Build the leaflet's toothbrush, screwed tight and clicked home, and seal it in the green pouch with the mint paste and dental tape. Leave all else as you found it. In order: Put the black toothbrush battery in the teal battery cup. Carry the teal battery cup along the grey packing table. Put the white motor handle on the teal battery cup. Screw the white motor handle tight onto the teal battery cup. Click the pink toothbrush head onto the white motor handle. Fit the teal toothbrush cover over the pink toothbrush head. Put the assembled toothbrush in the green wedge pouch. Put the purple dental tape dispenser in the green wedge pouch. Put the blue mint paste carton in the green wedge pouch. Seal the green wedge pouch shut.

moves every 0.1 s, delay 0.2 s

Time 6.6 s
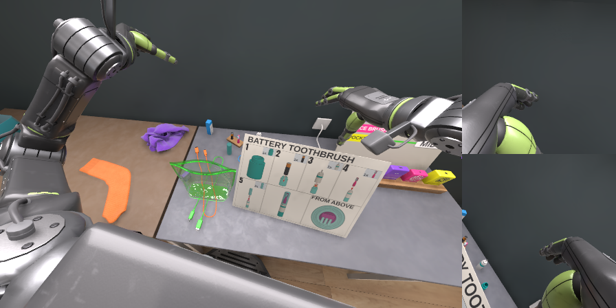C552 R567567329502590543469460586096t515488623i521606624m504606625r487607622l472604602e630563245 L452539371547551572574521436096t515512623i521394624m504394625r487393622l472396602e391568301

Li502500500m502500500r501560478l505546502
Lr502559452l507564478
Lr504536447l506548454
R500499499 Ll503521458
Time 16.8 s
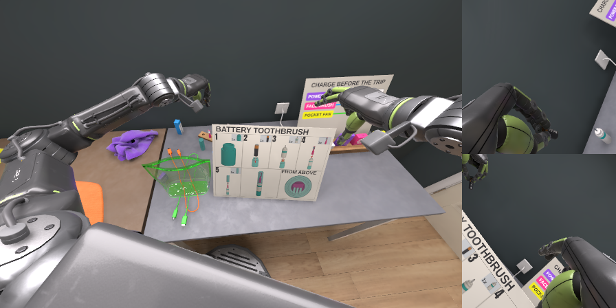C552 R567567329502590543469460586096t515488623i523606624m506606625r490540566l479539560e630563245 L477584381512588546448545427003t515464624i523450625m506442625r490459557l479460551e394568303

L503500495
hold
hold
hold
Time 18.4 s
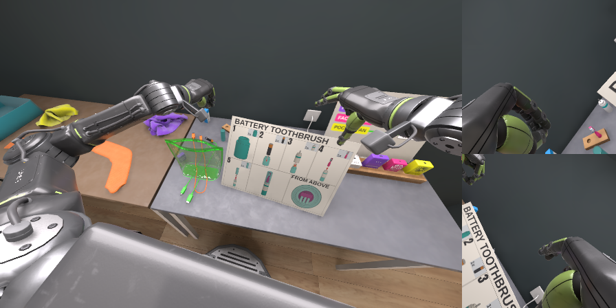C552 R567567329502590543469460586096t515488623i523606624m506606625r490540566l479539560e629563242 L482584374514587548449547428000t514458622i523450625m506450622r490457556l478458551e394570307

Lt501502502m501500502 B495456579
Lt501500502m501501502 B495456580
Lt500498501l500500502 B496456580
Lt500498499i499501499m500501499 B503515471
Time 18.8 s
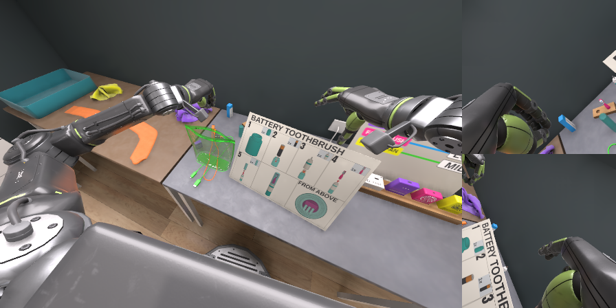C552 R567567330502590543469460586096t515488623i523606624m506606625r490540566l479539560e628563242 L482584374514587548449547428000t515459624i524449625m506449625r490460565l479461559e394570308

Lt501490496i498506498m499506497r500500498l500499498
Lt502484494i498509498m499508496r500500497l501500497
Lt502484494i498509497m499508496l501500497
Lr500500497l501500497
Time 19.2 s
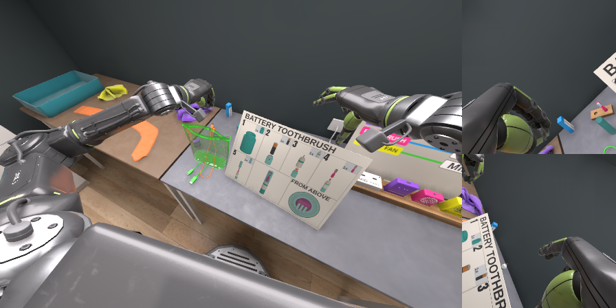C552 R565568331501590543470459586096t515488623i523606624m506606625r490540566l479539560e620563249 L479583375513587548447547429000t515458624i524449625m507449625r490460565l479461559e384570304

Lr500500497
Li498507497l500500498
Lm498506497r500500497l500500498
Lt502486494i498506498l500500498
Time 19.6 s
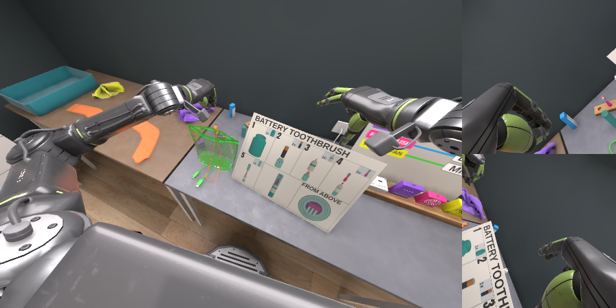C552 R569567329502590543469460586096t515488623i523606624m506606625r490540566l479539560e631563243 L483584374514587548449547429000t515457624i524451625m507451624r490460561l479461555e395570303

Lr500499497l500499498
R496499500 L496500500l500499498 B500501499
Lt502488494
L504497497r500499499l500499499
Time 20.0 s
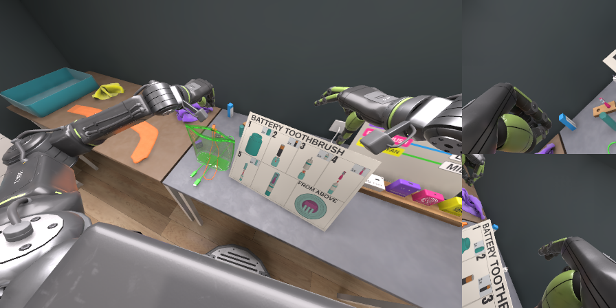C552 R567567329502590543469460586096t515488623i523606624m506606625r490540566l479539560e630563245 L482585374514587548449547428000t515455623i525450626m504452624r490460558l479460553e394570302

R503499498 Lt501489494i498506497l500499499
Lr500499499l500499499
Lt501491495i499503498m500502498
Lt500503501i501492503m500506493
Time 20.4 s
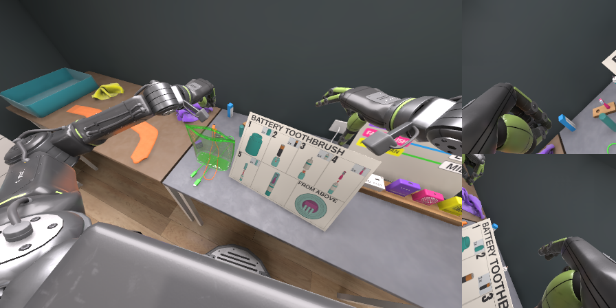C552 R568567329502590543469460586096t515488623i523606624m506606625r490540566l479539560e630563244 L482584374513587548449547428000t515455622i525450625m504452624r490459557l478459551e394570303

Lt499523504i500470504m500511477r500501502l500500501
Lt498540505i496454501m501508462r500501506l501501503
Lt496551500i493458497m501500462l501503504
Lt500537498m500494476l500501504
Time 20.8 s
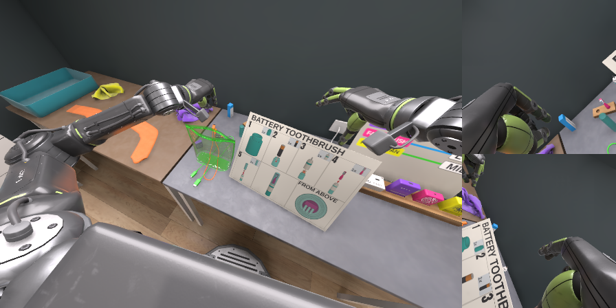C552 R568567329502590543469460586096t515488623i523606624m506606625r490540566l479539560e630563244 L482584374514587548449547428003t516465624i526434629m505460609r490459557l478459552e394570303

Lt501521496i495483495r500500502l500501502
Lt502510498i496490497m501498496r500500502l500500502
Lm501499497
Lt500497501i498502501r500500503l500500504
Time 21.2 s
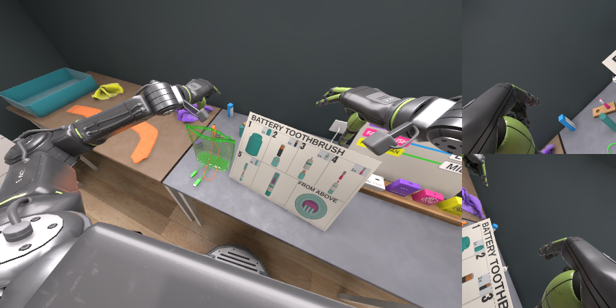C552 R568567329502590543469460586096t515488623i523606624m506606625r490540566l479539560e630563244 L482584374514587548449547428067t515510624i519399626m505457577r490459563l478461556e394570303

L497500502500505503500t500485501i499511502
L494501505500511507500t500484500i499514501
L490502508500515510500t500487498i499510500
L487503511500518511500t500491492
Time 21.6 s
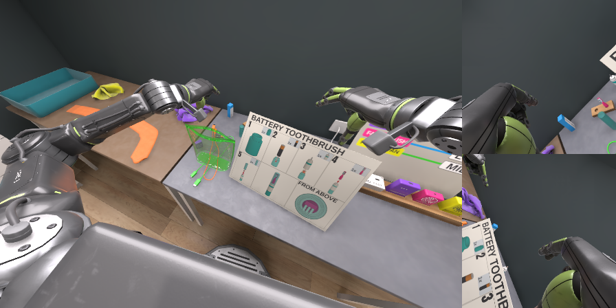C552 R568567329502590543469460586096t515488623i523606624m506606625r490540566l479539560e630563244 L481585375513587547443545431059t515503625i516403626m506456575r491460566l478461560e393570303

L486503512501519512500t501489485i500507489
L486503511503519512500t501490485i500511484
L487503510505520512500t501489489i501511483
L488503511505519511500t501490495i501509490
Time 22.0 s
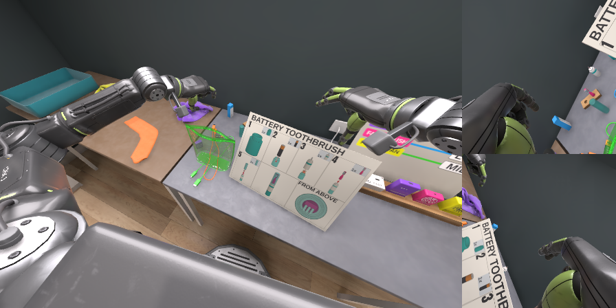C552 R568567329502590543469460586096t515488623i523606624m506606625r490540566l479539560e630563244 L477586379510589545423535447041t516490617i515412624m506456575r490459566l478461560e391564302

L489503509505517510500i501510497
L491503507505514508500i500505500
L494501504504509505500t500499500i501505500
L497500501
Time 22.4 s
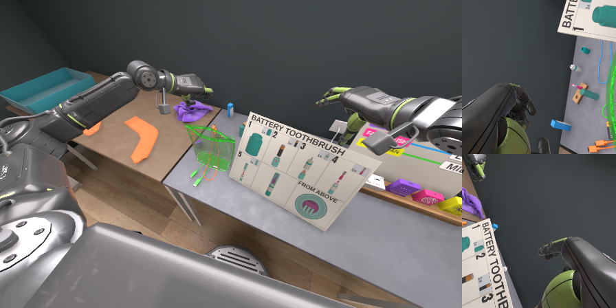C552 R568567329502590543469460586096t515488623i523606624m506606625r490540566l479539560e630563244 L471588384509587548407524474021t517477606i516426608m506456575r490459566l478461560e392563303

L499499499501501501500
Lt500501500
hold
Lt500499499i500502499m500501499l501500499 B501502496
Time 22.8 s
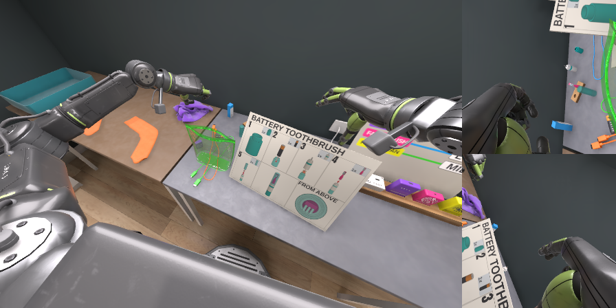C552 R568567329502590543469460586096t515488623i523606624m506606625r490540566l479539560e630563244 L470589386509586551404520483018t517476606i517431608m506456575r490459566l478461560e392563304

Lt500495499i501506498m500501497r500500498l501500498 B501506485
Lt500500501i500501500m500501500r499500500l501500500 B503512470
Lt500500501i499498501m500500501 B504518456
Lt500501501r500500501l500500501 B505523446
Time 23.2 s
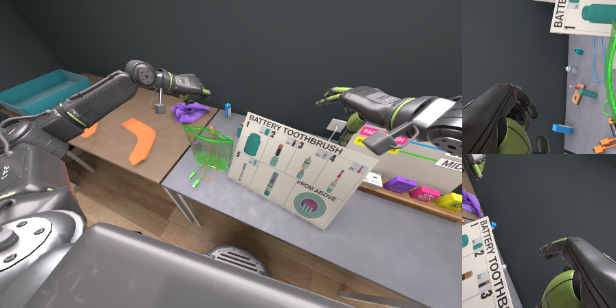C552 R568567329502590543469460586096t515488623i523606624m506606625r490540566l479539560e629563244 L469589386509586551404520483015t517475606i518433607m506457573r491459566l479461559e392563304

B506527438
B508529431
B508530428
B508530428
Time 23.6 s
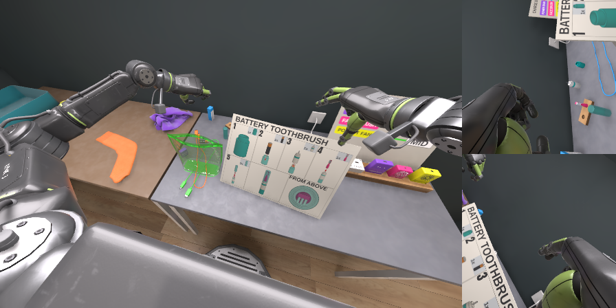C552 R568567329502590543469460586096t515488623i523606624m506606625r490540566l479539560e631563247 L470589386509586551404520483016t517475607i517431608m506457574r490460566l479461560e392563300

B507528430
B507526436
B506523445
B504519455
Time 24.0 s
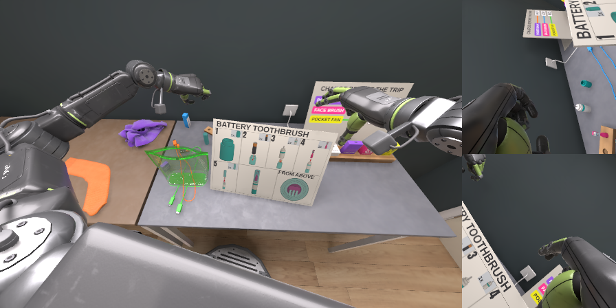C552 R568567329502590543469460586096t515488623i523606624m506606625r490540566l479539560e630563244 L470589386509586550404520483016t517475607i517431608m506457574r490460566l479461560e393563304

B503513467
B502508481
hold
L502498498
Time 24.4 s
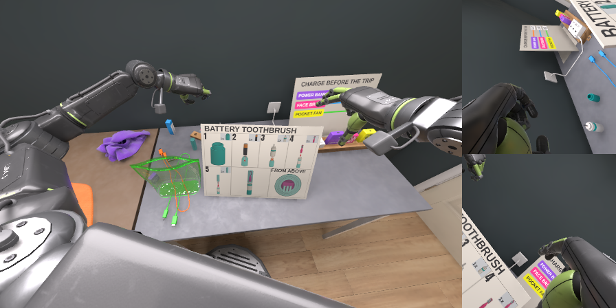C552 R568567329502590543469460586096t515488623i523606624m506606625r490540566l479539560e631563244 L470589386509586551404520483016t517475607i517431608m506457574r490460566l479461560e393563302

hold
hold
hold
L501499510497506501500
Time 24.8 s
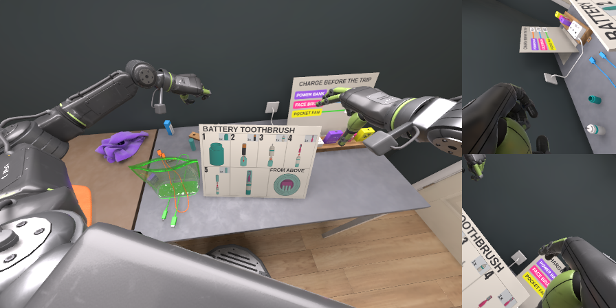C552 R568567329502590543469460586096t515488623i523606624m506606625r490540566l479539560e630563244 L470589386509586551404520483016t517475607i517431608m506457574r490460566l479461560e392563304

L504499520495513502500
L506498526495517504500
L506498529496519506500
L496498519498519508500
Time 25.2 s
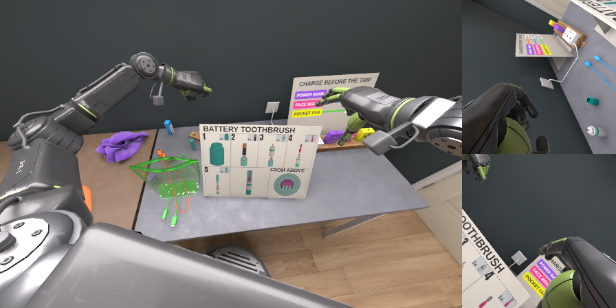C552 R568567329502590543469460586096t515488623i523606624m506606625r490540566l479539560e630563244 L471589390512588546402518491016t517475607i517431608m506457574r490460566l479461560e398564309

L481498504500519511500
L471497493503517513500
L471498486505516514500
L473500483506515515500
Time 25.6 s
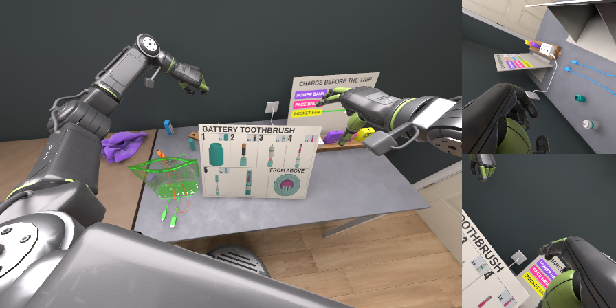C552 R568567329502590543469460586096t515488623i523606624m506606625r490540566l479539560e630563243 L466589398513591539403504523016t517475607i517431608m506457574r490460566l479461560e412561319

L476500482507514515500
L477501482507514515500
L478503481506515515500e485494491
L478506480503516514500e487495491
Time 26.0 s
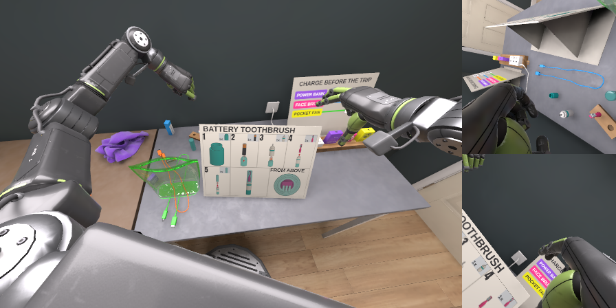C552 R568567329502590543469460586096t515488623i523606624m506606625r490540566l479539560e630563244 L455589391503589546412480544016t517475607i517431608m506457574r490460566l479461560e407558317

L477508479500518514500e491495494
L478512480499520515500e494497496
L481516481498521515500e497501498
L483523479495520514500
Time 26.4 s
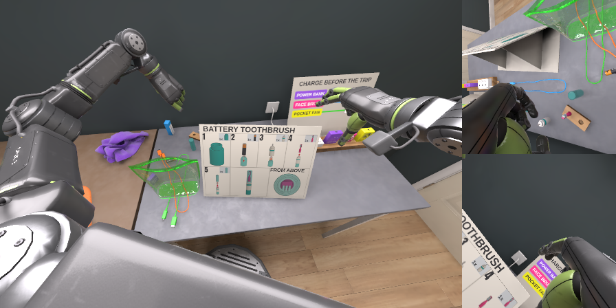C552 R568567329502590543469460586096t515488623i523606624m506606625r490540566l479539560e630563244 L444592383497586550433461563016t517475607i517431608m506457574r490460566l479461560e401556312

L484530477492518512500
L486537478486512509500
L489543480480505507500
L493547482477501505500
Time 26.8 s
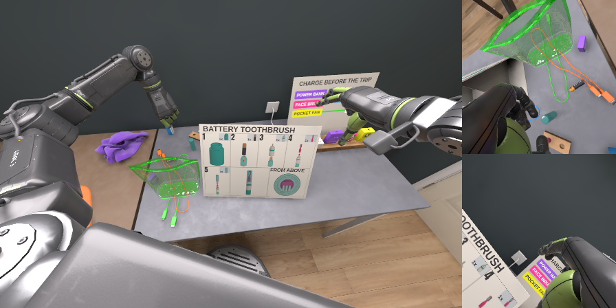C552 R568567329502590543469460586096t515488623i523606624m506606625r490540566l479539560e630563244 L437602375494589546460456580016t517475607i517431608m506457574r490460566l479461560e399557310

L495548483476499505500
L496547483477498504500
L497546484480498503500
L497540488487499503500
